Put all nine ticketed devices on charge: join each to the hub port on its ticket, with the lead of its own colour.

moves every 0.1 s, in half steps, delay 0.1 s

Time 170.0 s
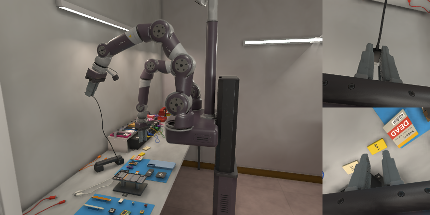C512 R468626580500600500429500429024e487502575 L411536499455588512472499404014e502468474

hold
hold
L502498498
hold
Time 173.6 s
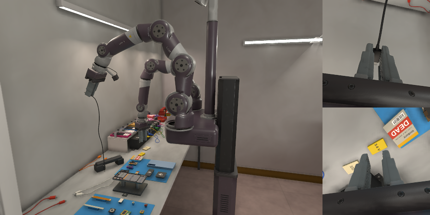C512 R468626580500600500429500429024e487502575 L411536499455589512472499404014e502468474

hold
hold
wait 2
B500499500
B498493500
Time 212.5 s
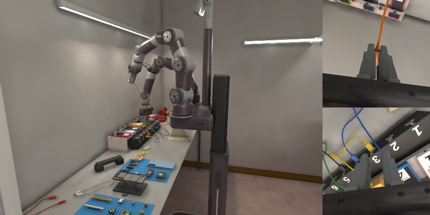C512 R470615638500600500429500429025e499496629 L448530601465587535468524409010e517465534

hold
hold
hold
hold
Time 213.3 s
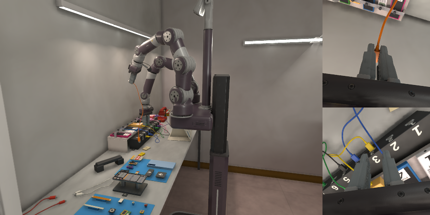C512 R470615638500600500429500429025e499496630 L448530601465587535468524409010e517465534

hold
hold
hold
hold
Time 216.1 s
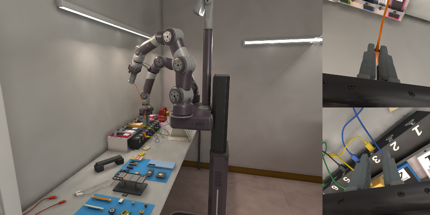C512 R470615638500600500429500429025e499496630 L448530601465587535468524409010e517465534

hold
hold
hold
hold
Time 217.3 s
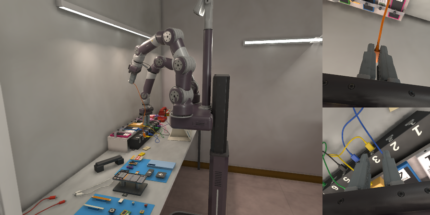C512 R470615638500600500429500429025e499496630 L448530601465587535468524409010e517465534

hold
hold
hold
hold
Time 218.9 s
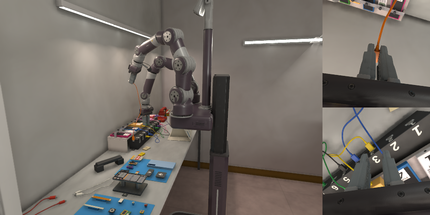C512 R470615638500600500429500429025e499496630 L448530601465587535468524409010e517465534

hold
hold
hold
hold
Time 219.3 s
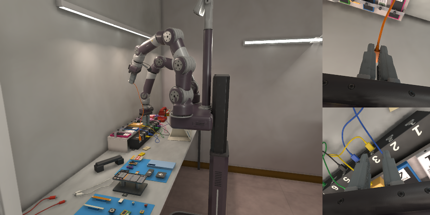C512 R470615638500600500429500429025e499496630 L448530601465587535468524409010e517465534

B493494500
B482485500
R508496502 B471475500
B463468500
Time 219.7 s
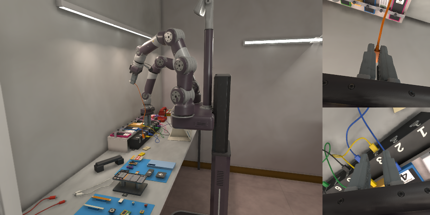C512 R474616640501600500430501429025e504496631 L452530603466587536468525409010e521465535

B459466500
B462468499
B469473499
B479482500
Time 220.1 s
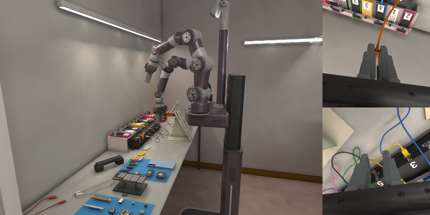C512 R497615651500600500429500429025e524495640 L476529614465587535467524408010e541465544

B491493500
hold
hold
hold
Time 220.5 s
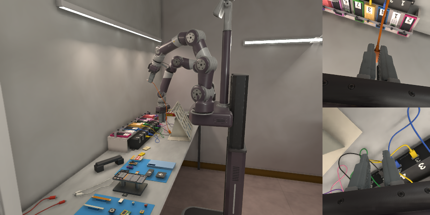C512 R500615652500600500429500429025e530496643 L479530615465587535468524409010e547465548

hold
hold
hold
hold
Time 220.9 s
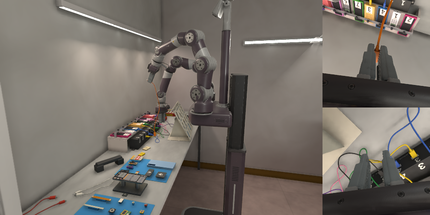C512 R500615652500600500429500429025e530496643 L479530615465587535467524409010e547465547

L499500496
hold
L502498498
hold
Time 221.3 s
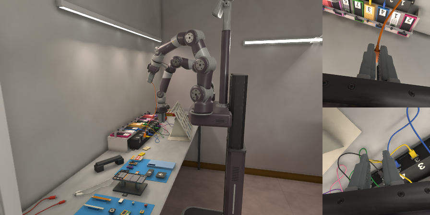C512 R500615652501600500429500429025e530496643 L478530615465587535467524409010e547465548

hold
R502498500 L507524504519512490500
L509552506533520479500
R502498500 L504572501519512480500
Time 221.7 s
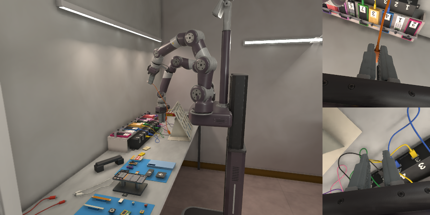C512 R500615652500600500429500429025e530496643 L480534616473585544464534413010e546466547

L504588493494502482500
R503500503 L507594485481498486500
Re502502502 L513594478476498487500e460512534
R505498503 L515590467476498487500
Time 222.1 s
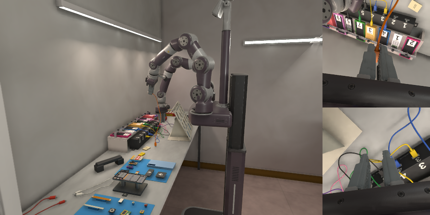C512 R500615653501600500429500429025e530496644 L480553614485590541467535412010e539469552

L516586456478498487500
L515578452479498485500
R502498500 L515570452479500485500
L512574454479500485500
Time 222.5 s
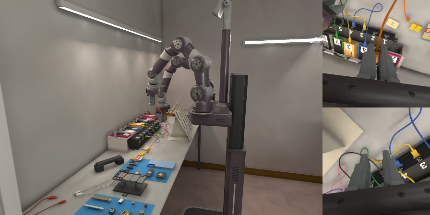C512 R501615653500600500429500429025e530496644 L483571605495597526471523407010e531473557

R504498501 L512582455480500488500
L507584459485500493500
R502498500 L504584462490500498500
R502498500 L501586466494498501500
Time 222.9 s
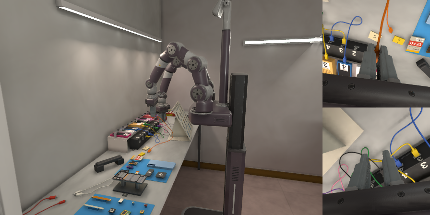C512 R501615654500600500429500429025e531495644 L485590596504599513472514405010e522480562

L501588467493498503500
R502498500 L501588469493500503500
L498588473495500503500
R504498501 L498588473495500503500
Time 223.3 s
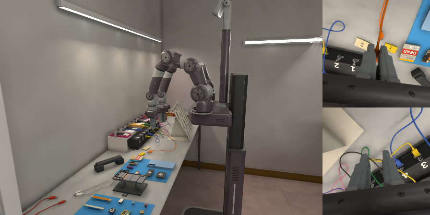C512 R501615654500600500429500429025e531495644 L485610590503600508472509404010e513490566

L498588473495500503500
L499588475495500503500
L499588477495500503500
L498584479495500505500
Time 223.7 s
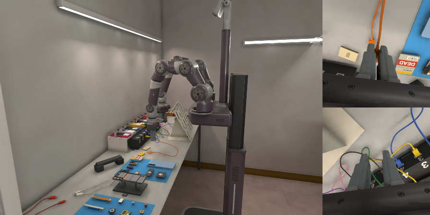C512 R501615654500600500429500429025e531495645 L484629584503600504472505404010e504505569

L500576482
L499558485497500503500
L498538489495500503500
L501518496
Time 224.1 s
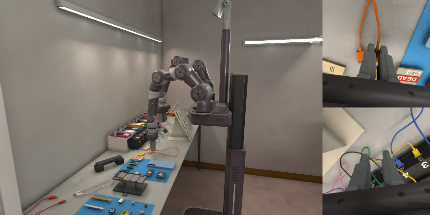C512 R501615654500600500429500429025e531495645 L484645581501600501472501404010e499519572

hold
hold
hold
hold
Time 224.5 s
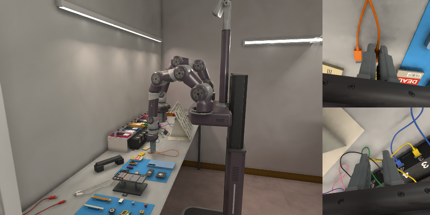C512 R501615654500600500429500429025e531495645 L484646580500600500472500404010e498521573

hold
hold
R494510470500492500500 L503480484
R486520440500484500500 L507458467
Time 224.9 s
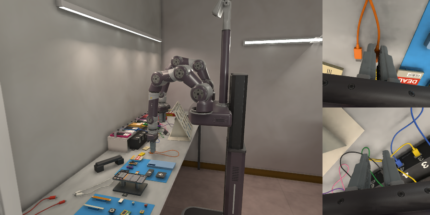C512 R501615654500600500430500429025e531495645 L484646580500600500472500404010e498521573

R479526418500478500500 L513440452
R476532405500474502500 L514436444
R475534398500472502500 L516458438
R475536396500470500500 L516486436
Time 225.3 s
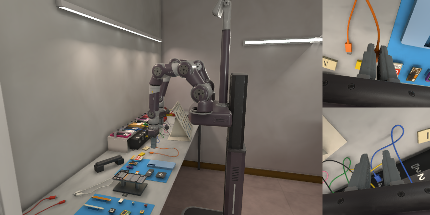C512 R496622636501600500443501418025e525500635 L486634570500600501472501404010e500510565

R473536398498470500500 L511498447
R473534398498472502500e485524464 L510498465e504500474
R475534398498472502500e480540432 L508498483e503500486
R477534399500472502500e482544431 L505498495e501500496
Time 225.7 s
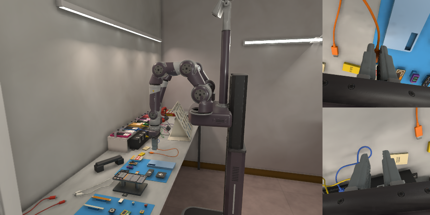C512 R490630614501600500462501408025e520509620 L488633560500600500472501404010e500507557

R478532405498474502500e490524461 Le500502500
R479530416498476502500
R483522435500480502500 L502498500
R489514457500488502500
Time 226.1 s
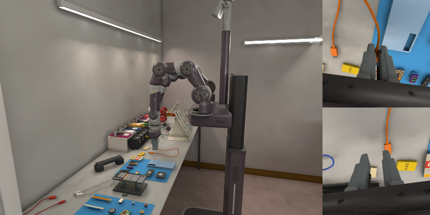C512 R485637595501600501480501402025e517518607 L489633560500600500472500404010e501507556

R496506479498494500500
hold
R502500500
hold
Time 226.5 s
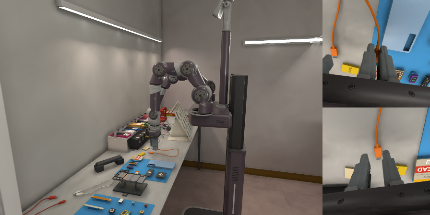C512 R484639591501600500484501401025e517521603 L489633560500600500472500404010e501507556

hold
hold
L503498503
R502498502
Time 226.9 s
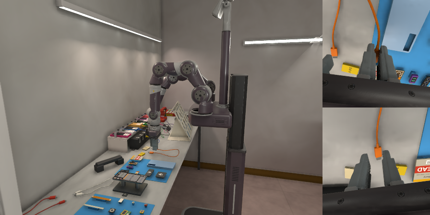C512 R484639591501600500484500401025e517521603 L489633560500600500472500404010e501507556

hold
hold
hold
hold
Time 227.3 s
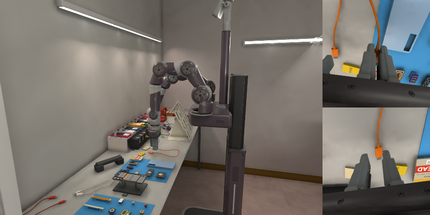C512 R484639591501600500484500401025e517521603 L489633560500600500472500404010e501507557

hold
hold
hold
hold
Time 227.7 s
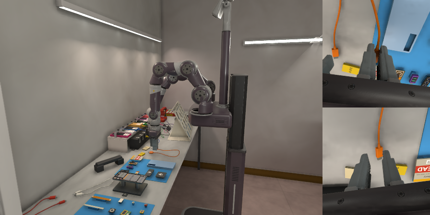C512 R484639591501600500484500401025e517521603 L489633560500600500472500404010e501507557

hold
hold
hold
hold
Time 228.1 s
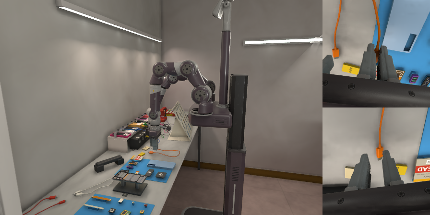C512 R484639591501600500484500401025e517521603 L489633560500600500472500404010e501507557

hold
R495518497500512502500
R487540493500522502500
R489550494500520500500
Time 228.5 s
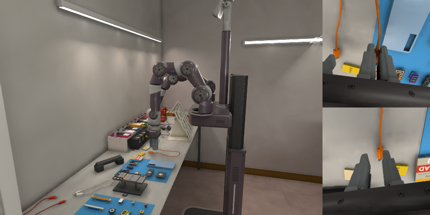C512 R483642590500600500478500403025e516523603 L489633560500600500472500404010e501507557

R495550497500512500500
R500540500500506502500
R502528500
R504518501
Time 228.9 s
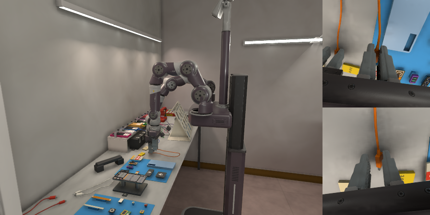C512 R481652590500600500470500405025e514533602 L489633560500600500472500404010e501507557

R502510500
R502504500
hold
hold
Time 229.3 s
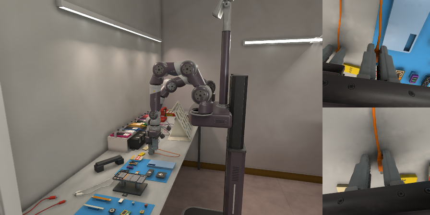C512 R482654590500600500470500405025e514536602 L489633560500600500472500404010e501507557

hold
R502502502500500500500
R502498500500502500500
R502490498500504500500
R504484499500506500500
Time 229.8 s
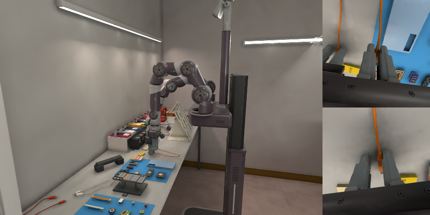C512 R482654590500600500469500405025e514536602 L489633560500600500472500404010e501507557

R504482499500506500500
R506488501
R508494510
R509498516
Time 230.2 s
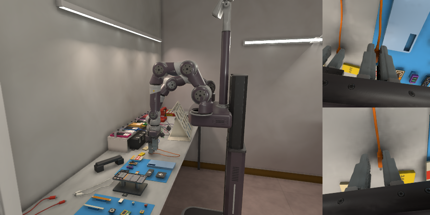C512 R482651589500600500466500406025e514533602 L489633560500600500472500404010e501507556

R506498518
R503488513
R501470504
R497462497
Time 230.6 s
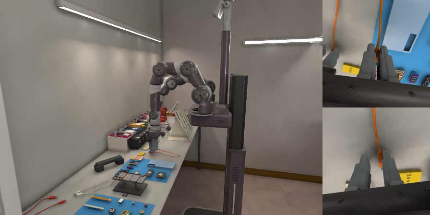C512 R483650592500600500466500406025e514531603 L489633560500600500472500404010e501507557

R495466495
R495476495
hold
hold
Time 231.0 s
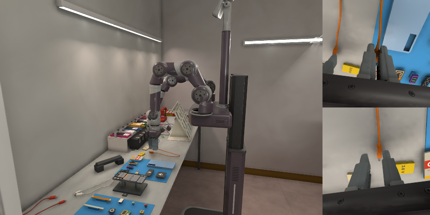C512 R482643591500600500466500406025e515526603 L489633560500600500472500404010e501507557

hold
hold
hold
hold
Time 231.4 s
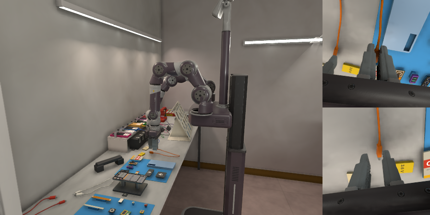C512 R482643591501600500466500406025e515526603 L489633560500600500472500404010e501507557

L480514498
L458532495
L444546492
L442552494
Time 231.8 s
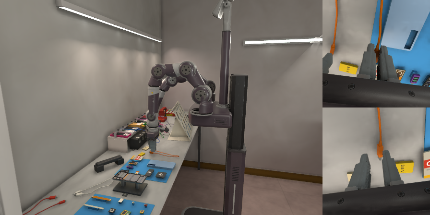C512 R482643591500600500466500406025e515526603 L484637559501600500472501404010e498511556

L462552496
L486544497
L500524500
hold
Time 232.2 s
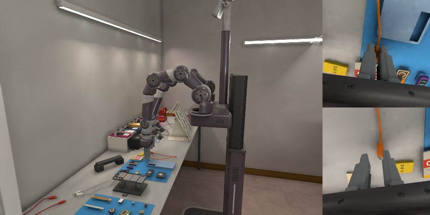C512 R482643591501600500466500406025e515526603 L475648558501600500472501404010e492523554

L502498500
hold
hold
hold
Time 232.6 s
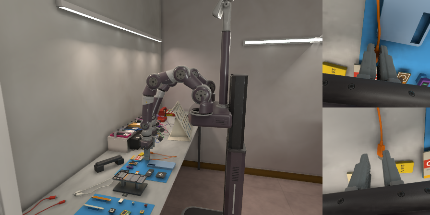C512 R482643591501600500466500406025e515526603 L475649558500600500472500404010e491524554

hold
hold
hold
hold
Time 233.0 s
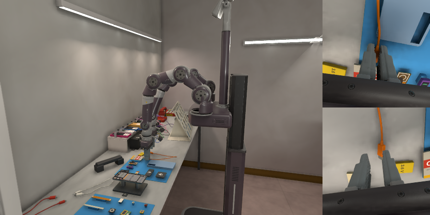C512 R482643591501600500466500406025e515526603 L475649558500600500472500404010e491524554

hold
hold
hold
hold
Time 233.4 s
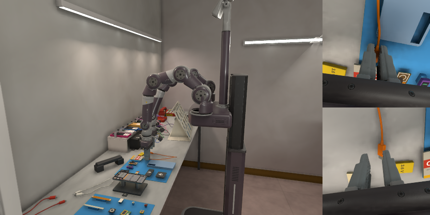C512 R482643591501600500466500406025e515526603 L475649558500600500472500404010e491524554

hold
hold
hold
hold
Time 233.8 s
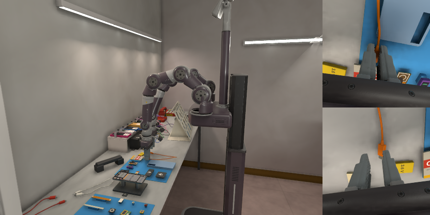C512 R482643591501600500466500406025e515526603 L475649558500600500472500404010e491524554

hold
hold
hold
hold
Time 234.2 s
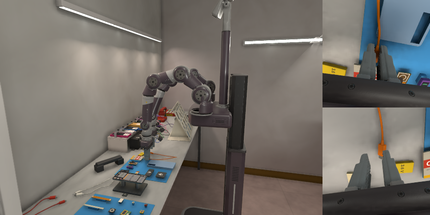C512 R482643591501600500466500406025e515526603 L475649558500600500472500404010e491524554

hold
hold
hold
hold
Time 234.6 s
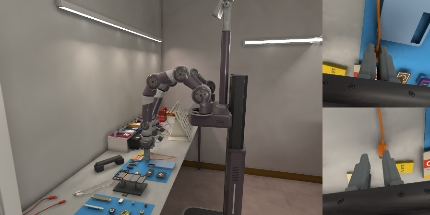C512 R482643591501600500466500406025e515526603 L475649558500600500472500404010e491524554

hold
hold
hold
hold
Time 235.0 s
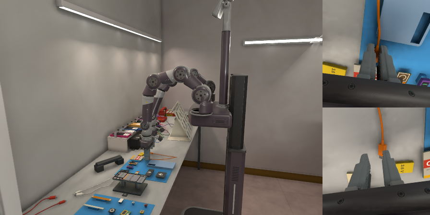C512 R482643591501600500466500406025e515526603 L475649558500600500472500404010e491524554

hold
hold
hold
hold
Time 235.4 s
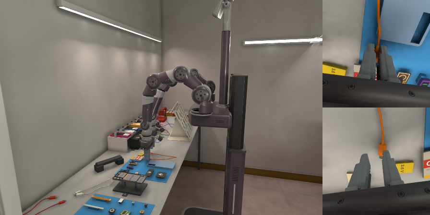C512 R482643591501600500466500406025e515526603 L475649558500600500472500404010e491524554

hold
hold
R509474514500502500500 L508476520500504500500
R516448530500506500500 L516452540500508500500
